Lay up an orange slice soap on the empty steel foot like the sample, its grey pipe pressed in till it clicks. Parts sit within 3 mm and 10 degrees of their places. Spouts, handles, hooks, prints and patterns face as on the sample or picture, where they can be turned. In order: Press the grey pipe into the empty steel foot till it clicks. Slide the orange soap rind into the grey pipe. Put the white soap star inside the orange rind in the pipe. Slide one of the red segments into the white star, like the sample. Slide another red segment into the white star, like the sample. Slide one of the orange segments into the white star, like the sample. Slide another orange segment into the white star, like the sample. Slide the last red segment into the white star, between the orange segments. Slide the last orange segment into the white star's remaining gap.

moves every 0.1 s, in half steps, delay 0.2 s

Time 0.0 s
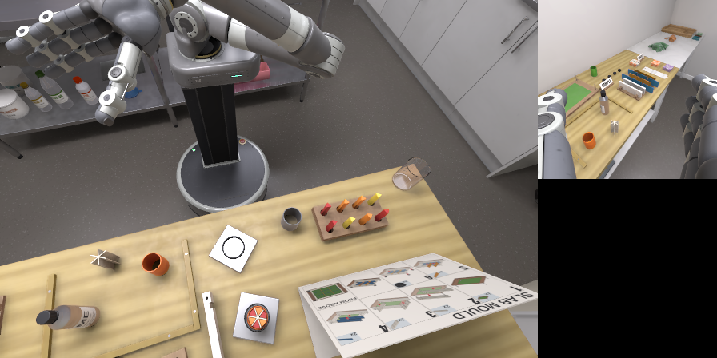C562 R424578327441529425422500562152t500408676i530590678m500590678r470590678e541615404

hold
Ri500503499r500503499
Ri500513494r500513494
Ri500520490r500520490
Ri500528483r500528483
Ri500522485r500522485
Ri500512491r500512491
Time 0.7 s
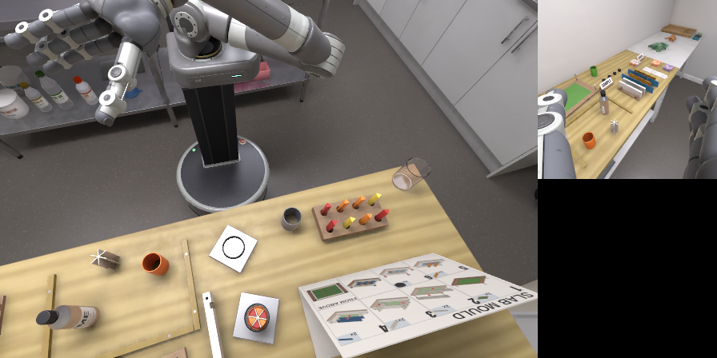C562 R424578327441529425422500562152t500408676i530610668m500590678r470610668e541615404

Ri500506495r500506495
Ri500503497r500503497
Rt500501500m500499500
R512508499502496500500t500509500i500502498m500491500r500502498
R530522495502492498500t500512500m500488500
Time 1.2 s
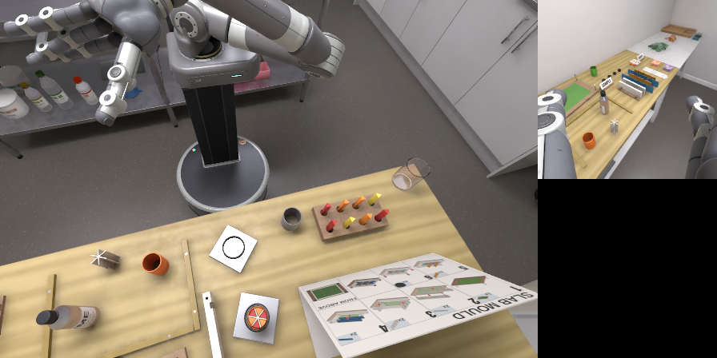C562 R424577327441529425422500562152t500407676i530623659m500590678r470623659e541615404

R552538493504486496500t500511500m500489500
R571550489508482495500t500509499m500490499
R579556489508480495500t500507499m500489499
R581558489508478495500t500507499m500489499
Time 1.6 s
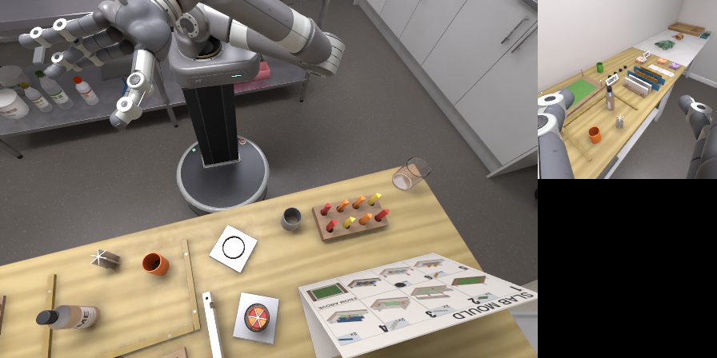C562 R431582325446531422418500557137t500418676i530622660m500578679r470622660e543618409

R581558487510478495500t500506500m500489500
R581556485510478495500t500507500m500494500
R583556484510478495500t500508500m500496500e500526546
R583556484510476495500t500509500m500498500e502528546
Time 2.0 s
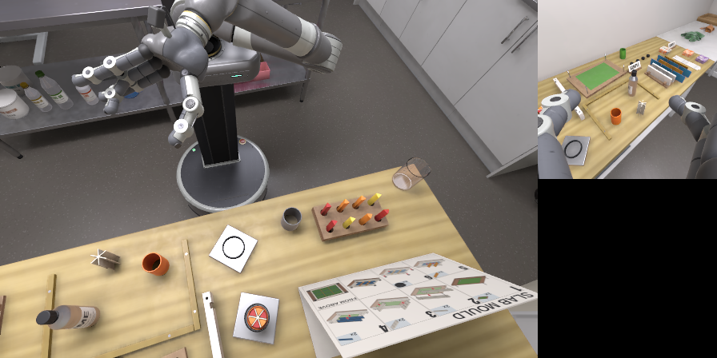C562 R449595323459537416410500544116t500426676i530622660m500565678r470622660e545626423

R581558487510476497500t500501501i500502498m500492501r500502498e498526542
R579560489510476497500t500510501i500499500m500477499r500499500e503504558
R577558491510478497500t500503500i500503497m500501500r500503497e504490562
R579558491510478497500m500502500e498502546
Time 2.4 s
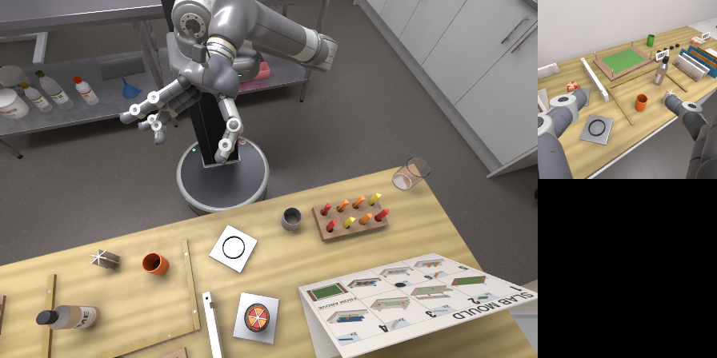C562 R470610319477544413403499526102t500433676i530621660m500558678r470621660e545634437

R579558489510476497500i500503497m500513500r500503497e502494546
R579558487508476497500i500503497m500506500r500503497e502480546
R579556487508478499500
R579556487510478499500i500507494r500507494
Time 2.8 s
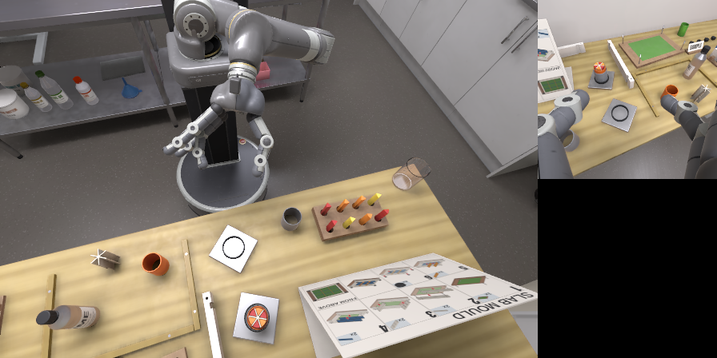C562 R485621317490550414401500511096t500437676i530620661m500557678r470620661e545634445

R567548488510482499500
R547534492506486499500i500507493r500507493e501498512
R528520497i500503497r500503497e501486512
R510508499502496500500i500502498r500502498e503490506
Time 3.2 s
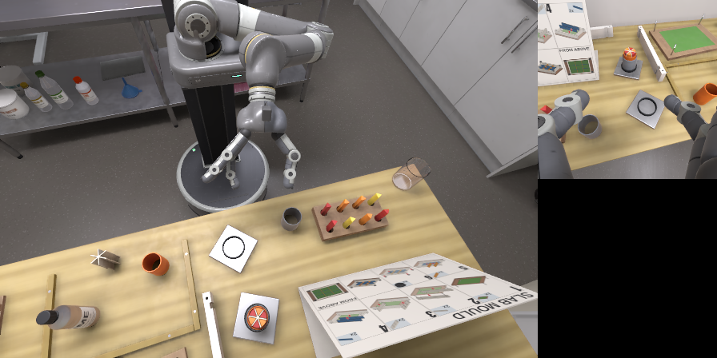C562 R503633314504555417400500496100t500437676i530622660m500560678r470622660e545635450

Ri500504496r500504496
hold
hold
hold
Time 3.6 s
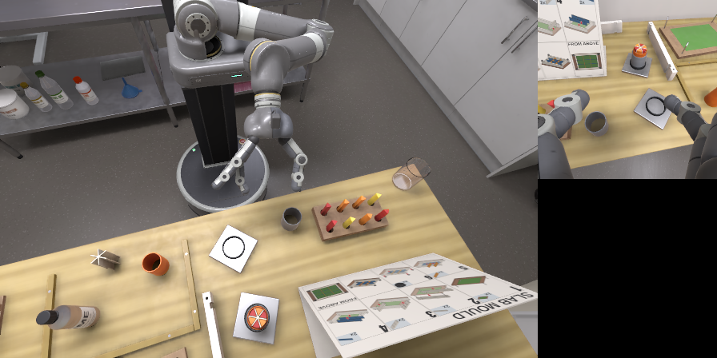C562 R506636313507556418400500491100t500437676i530622659m500560678r470622659e545634451

R510516499502498500500t500505500i500502498m500495500r500502498
R520534498
R532552497504496502500e496502520
R540564496506494501500i500503497m500495500r500503497e498494522
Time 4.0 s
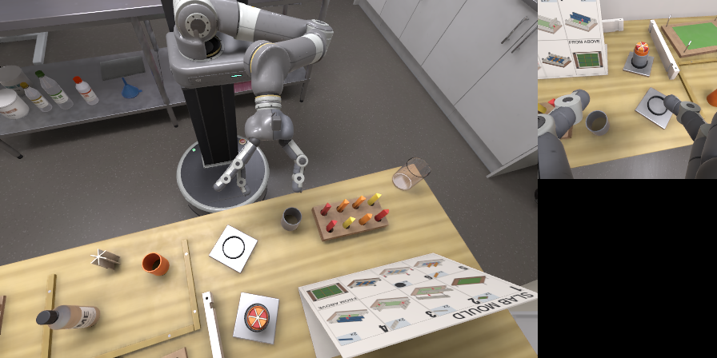C562 R508639313508557418400500491096t500439676i530622660m500558678r470622660e545634452

R544572496506492501500t500502500m500495500e498492520
R544574494506492501500e499490516
R544570496508494499500t500503500e497504510
R540564496506494499500t500503500e495518507
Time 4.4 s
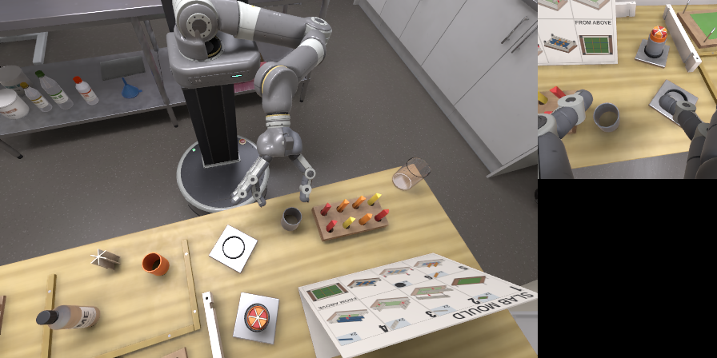C562 R518655312512561421401500485087t500442676i530621661m500552678r470621661e544634457

R530552497504496502500t500503500m500499500e498500504
R520534498504496502500t500501500m500497500e506476503
R512516499t500508499i500502498m500486498r500502498e506476501
Rt500502500i500504496m500496500r500504496e502492500
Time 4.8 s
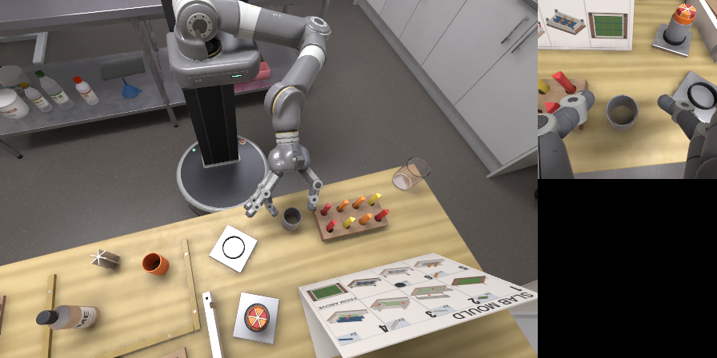C562 R525667312514564424402500482083t500445676i530620661m500551678r470620661e544634458

Ri500503497m500503500r500503497
Rt500499500i500503497r500503497
hold
Ri500503497r500503497
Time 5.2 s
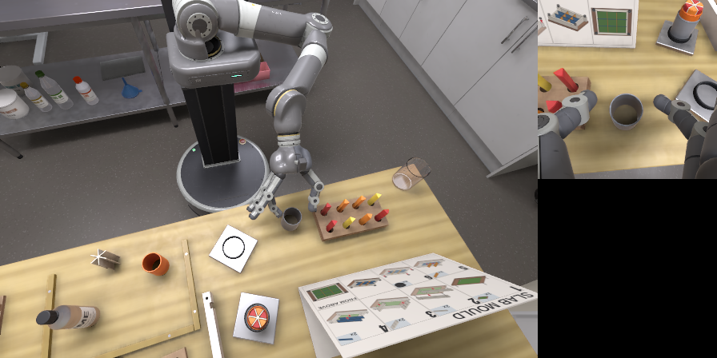C562 R526667312514564425402500481077t500447676i530619662m500547678r470619662e544633458

R498508500t500505500i500507494m500495500r500507494
R498524500
R500536500t500505500e496514504
R500542500t500505500i500503497m500495500r500503497e500498504
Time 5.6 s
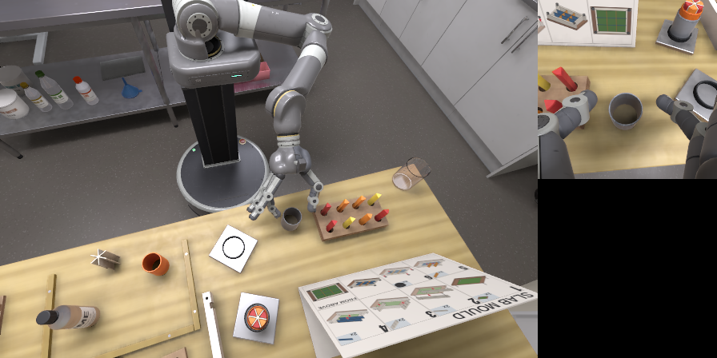C562 R525669312514564425402500481076t500449676i530620661m500548678r470620661e544633458

R500540500t500505500m500495500e500498502
R500534500t500505500m500495500e496512500
R500522500t500505500m500495500e496512502
R500510500t500505500m500495500
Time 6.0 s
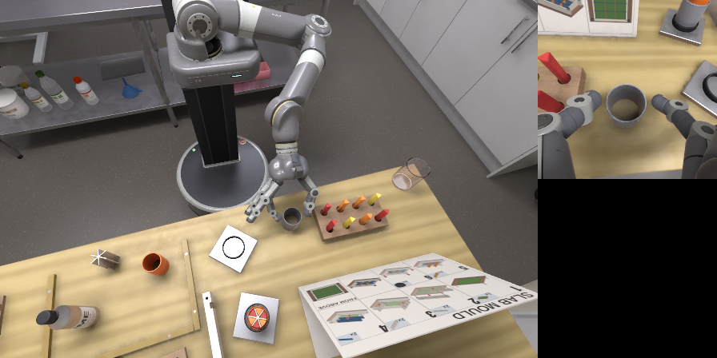C562 R525678311514564425402500481065t500454676i530624657m500542678r470624657e543635458

Rt500505500m500495500
Rt500505500m500495500
Rt500505500m500495500
Rt500505499i500499501m500493499r500499501
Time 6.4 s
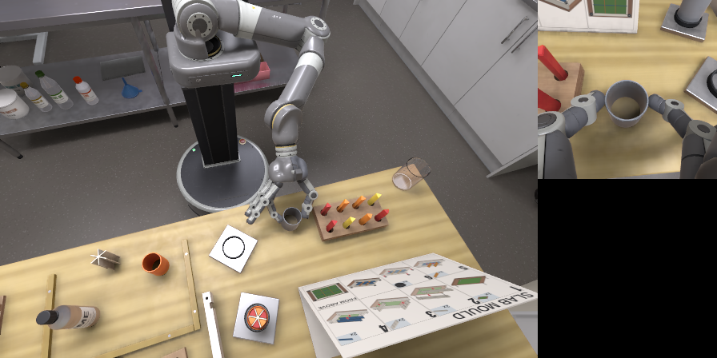C562 R525680311514564425402500481054t500459676i530625657m500537678r470625657e543636458

R492492497t500515496i500494505m500476493r500494505
R481482492500502500500t500526492i500493506m500461485r500493506
R462476481500504498500t500529490i500492506m500457482r500492506
R439478469500504498500t500530490i500492506m500456482r500492506
R422480461500506500500i500492506r500492506
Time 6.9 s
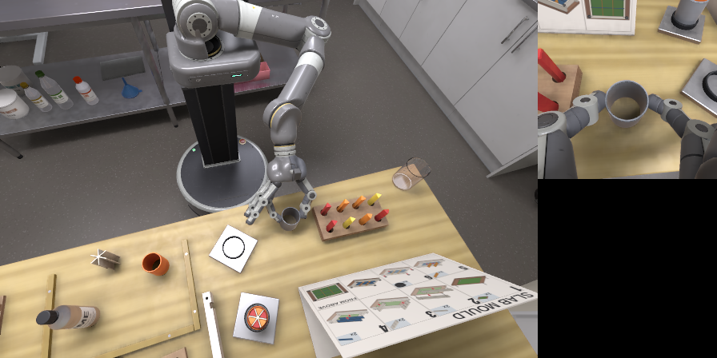C562 R523678311514564424402500482049t500462676i530620661m500534678r470620661e544635457

R416480457500506500500i500492505r500492505e507500423
R416482459500506500500t500529491i500492505r500492505e503502419
R416482459500506500500i500492505r500492505e498498416
R418482459500506500500i500492505r500492505e494494414
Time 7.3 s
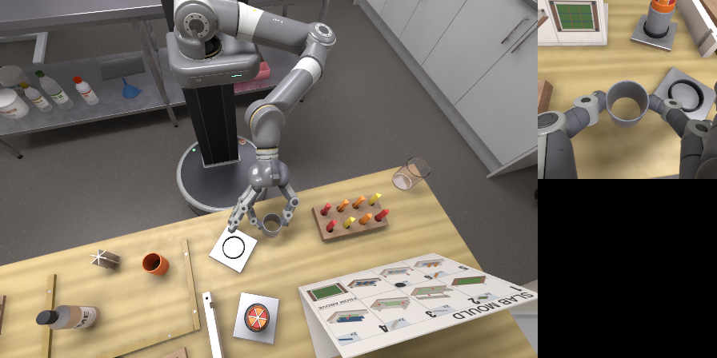C562 R508673303511564424401500486048t500463675i530611667m500534678r470611667e545634443

R420486461500506500500i500492505r500492505e493494420
R435496468498506500500i500493504r500493504e488502435
R456510478e488512457
R475514488e492512477
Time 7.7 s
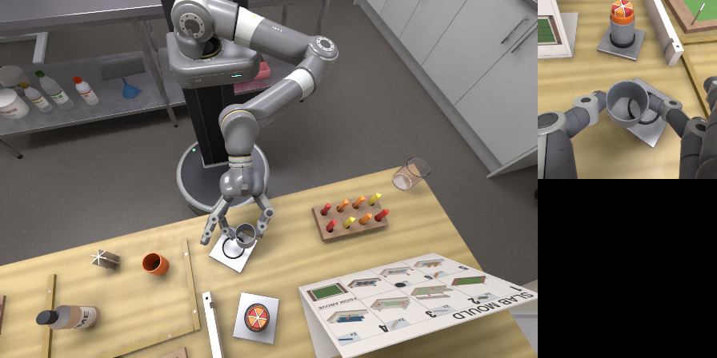C562 R490670294508564424400500490048t500463675i530601673m500534678r470601673e545633424

R492506497500502500500e497506494
hold
hold
R500500500
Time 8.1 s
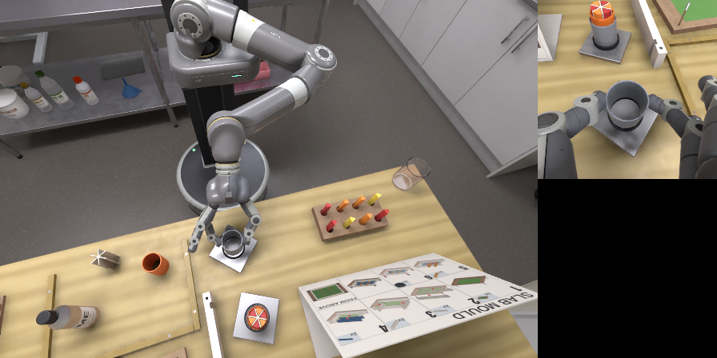C562 R483672290506564423400500492048t500463675i530597676m500534678r470597676e543635418

R498506498
R500514498498500502500e500496502
R500520500e502490504
R500520500e504486502
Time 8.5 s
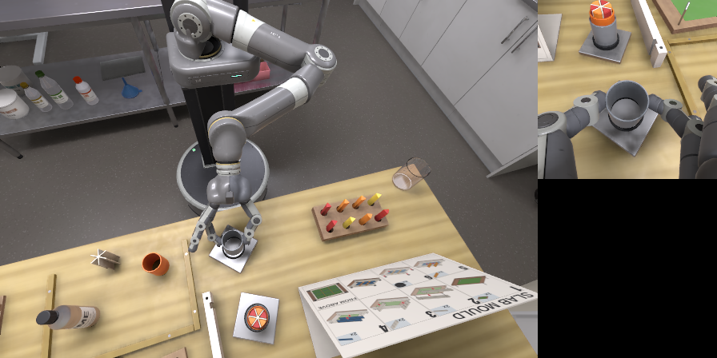C562 R483672290506564423400500492048t500463675i530597676m500534678r470597676e543635418

R500516500e500490496
hold
hold
hold
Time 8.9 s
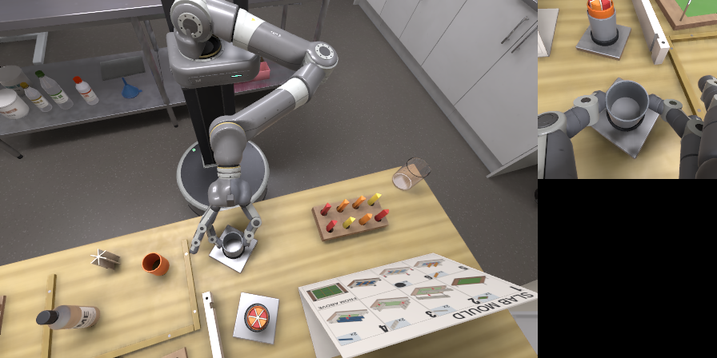C562 R483676290506564423400499492048t500463675i530597676m500534678r470597676e544633419

R500506500
R500512500
R500514500
R498520500
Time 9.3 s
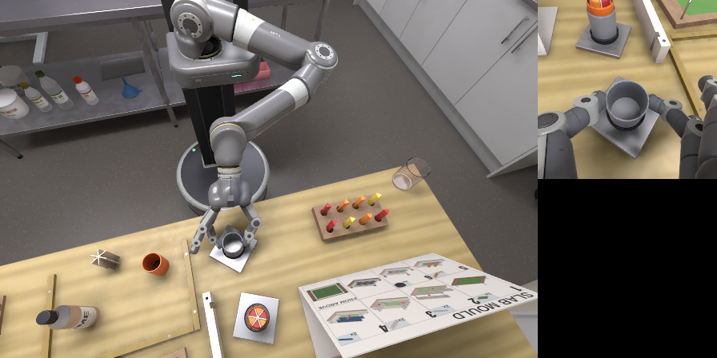C562 R483677290505563423400499492048t500463675i530597676m500534678r470597676e543633419

R498526500e500502498
R500530500e500496496
R500530500504500502500e497498494
Re500502500
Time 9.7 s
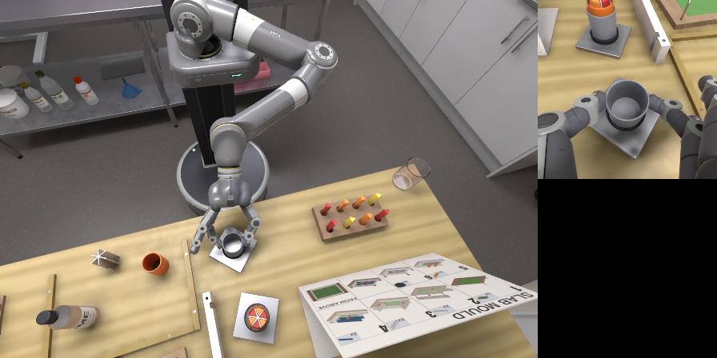C562 R483677290506562422400500492048t500463675i530597676m500534677r470597676e543633419

hold
hold
R500518500
R500508500
R500500500
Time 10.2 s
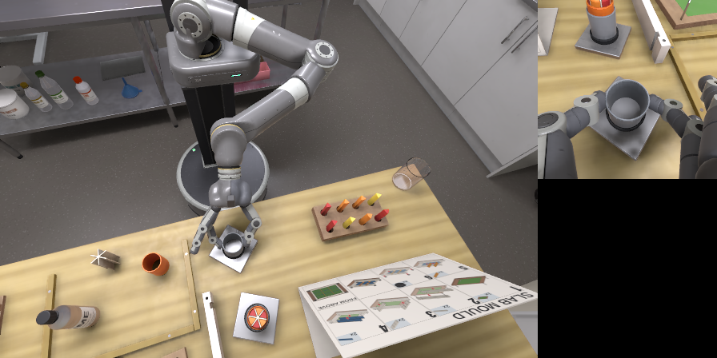C562 R483678290505562422400499492048t500463675i530597676m500535677r470597676e544632419

R500494500
R500494500
R500494502
hold
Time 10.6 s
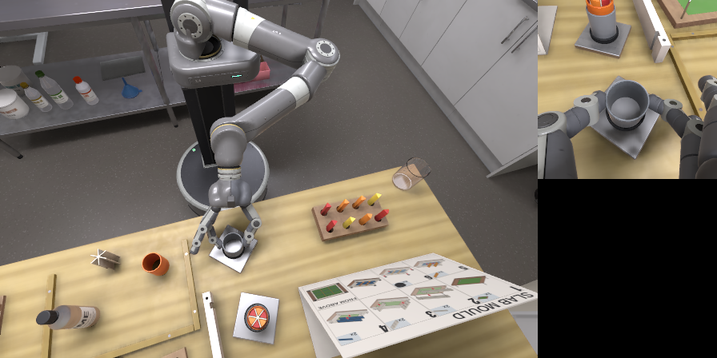C562 R483677290505564423400499492048t500463675i530597676m500534678r470597676e544630418

hold
R500496502t500515496m500477493
R500498500t500501500m500499500
Rt500498500m500501500
Rt500497500m500502500
Rt500497500m500503500
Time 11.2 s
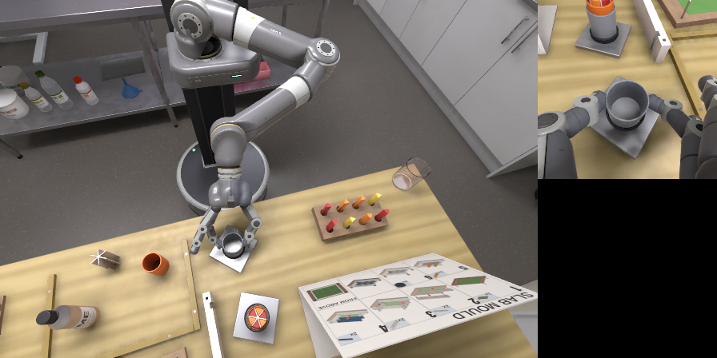C562 R483677290505564423400499492050t500462675i530597676m500535678r470597676e544630418

Rt500492500i500508496m500508500r500508496
R498496502t500490500i500516491m500511500r500516491
R498486502t500492500i500516490m500508500r500516490
R498466500i500512492r500512492
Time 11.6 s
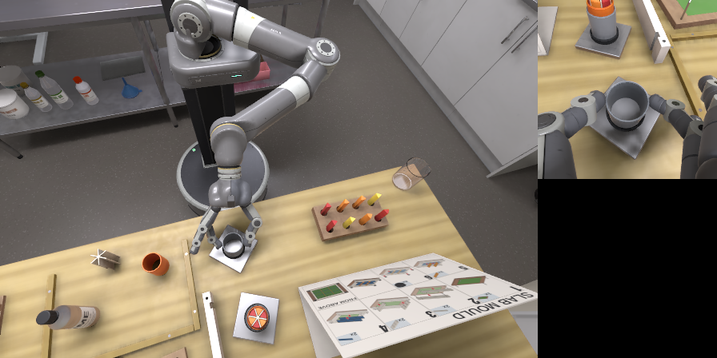C562 R483677290505564423400499492062t500457676i530601674m500542678r470601674e544629418

R490452497500504500500i500506495r500506495
R455460488500516500500i500507495r500507495e496476474
R418474477500528500500e490486457
R399484471500534500500i500505496r500505496e485488445
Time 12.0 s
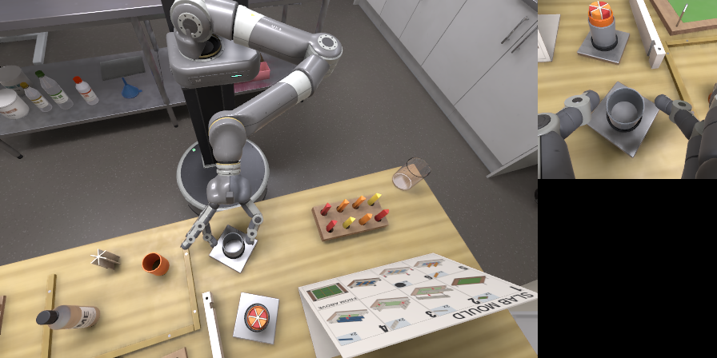C562 R481669290503563423400499495073t500451675i530614666m500547678r470614666e544623416

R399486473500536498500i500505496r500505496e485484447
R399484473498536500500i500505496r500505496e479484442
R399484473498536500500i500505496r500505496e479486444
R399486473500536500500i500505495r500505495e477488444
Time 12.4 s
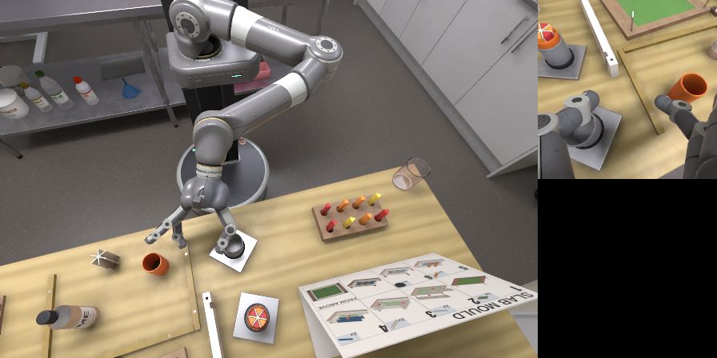C562 R462665285487564424401500517073t500451675i530617664m500547678r470617664e542621406

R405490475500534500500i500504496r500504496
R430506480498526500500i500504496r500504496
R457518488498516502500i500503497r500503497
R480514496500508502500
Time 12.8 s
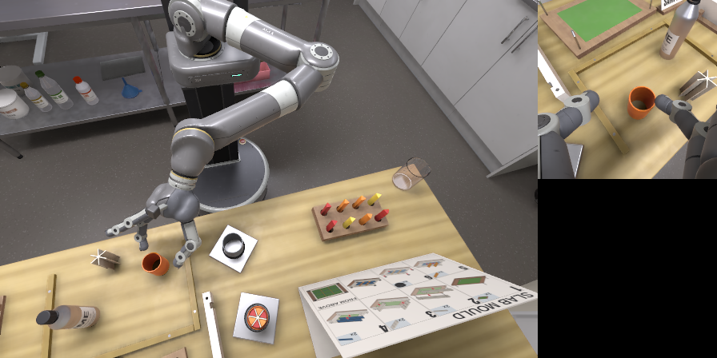C562 R440662279468564430409500542074t500451675i530620661m500547678r470620661e536617393

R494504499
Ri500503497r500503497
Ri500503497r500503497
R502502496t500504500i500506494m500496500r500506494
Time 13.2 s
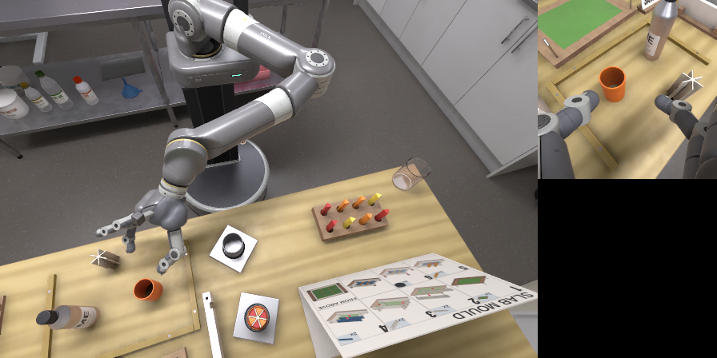C562 R433665277462563433413500549074t500451675i530619662m500547678r470619662e534618389

R498508476498502500500t500505500i500507494m500495500r500507494
R496518452498506500500m500495500
R494526430498508502500t500505500m500495500e475520464
R495532424498508502500t500505500m500495500e470522461
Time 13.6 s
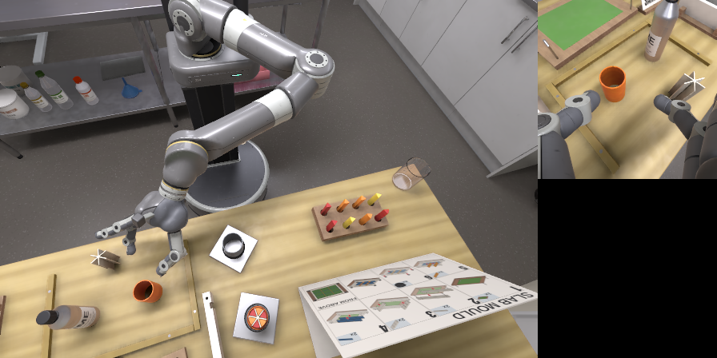C562 R433665275461563433413500550069t500453676i530619662m500545678r470619662e533619388

R495536448498506500500t500505500m500495500e475524470
R498536480t500505500m500495500
R500524498t500505500m500495500
Rt500505500m500495500
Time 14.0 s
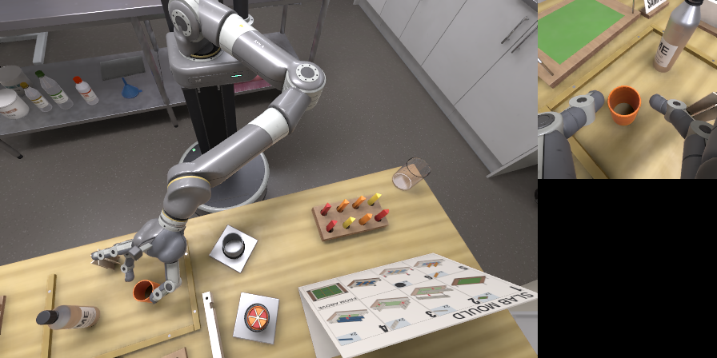C562 R432673261457562435416500555057t500458676i530624658m500539678r470624658e527624380

R500500500500500500500t500505500m500495500
Rt500505500m500495500
Rt500505500m500495500
R502496500t500502500m500496499
